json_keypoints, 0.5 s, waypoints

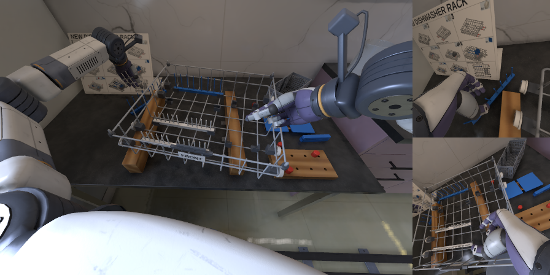R 415 -19 259, -14 81 -57, 84 -20 -50, 27, tips 16 18 125, 15 76 126, 7 43 74, -10 40 66, -21 39 60. L 639 510 125, 3 -26 -96, -62 -76 19, 27, tips 15 -26 124, 21 -68 125, 4 -69 126, -12 -69 122, -27 -72 109. Base. Camera 122 21 510, 59 17 -79, 28 -96 0
{"right": {"points": [432.0, -116.1, 326.9, 394.9, -14.1, 270.5, 434.5, -23.6, 247.0], "thumb": [15.5, 17.6, 124.6], "index": [15.1, 76.2, 125.7], "middle": [6.6, 43.1, 74.2], "ring": [-10.2, 40.2, 66.0], "little": [-21.3, 39.0, 59.7]}, "left": {"points": [634.8, 541.5, 240.5, 624.1, 492.1, 129.1, 653.1, 527.8, 120.4], "thumb": [14.7, -26.5, 124.2], "index": [20.9, -67.7, 125.1], "middle": [3.8, -68.9, 125.7], "ring": [-12.3, -69.5, 122.0], "little": [-27.5, -71.7, 109.0]}, "base": [0.0, 0.0, 0.000]}

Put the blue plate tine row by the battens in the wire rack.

{"right": {"points": [432.1, -116.1, 327.0, 394.9, -14.1, 270.6, 434.6, -23.6, 247.0], "thumb": [15.5, 17.7, 124.6], "index": [15.2, 76.7, 125.8], "middle": [6.6, 43.1, 74.3], "ring": [-10.3, 40.3, 65.6], "little": [-21.0, 38.9, 59.7]}, "left": {"points": [631.6, 534.7, 190.0, 615.7, 495.2, 75.1, 635.7, 539.6, 67.6], "thumb": [14.6, -24.3, 124.5], "index": [20.8, -68.5, 125.3], "middle": [3.8, -68.1, 124.9], "ring": [-12.4, -69.4, 122.1], "little": [-27.4, -71.6, 109.0]}, "base": [0.0, 0.1, 0.000]}
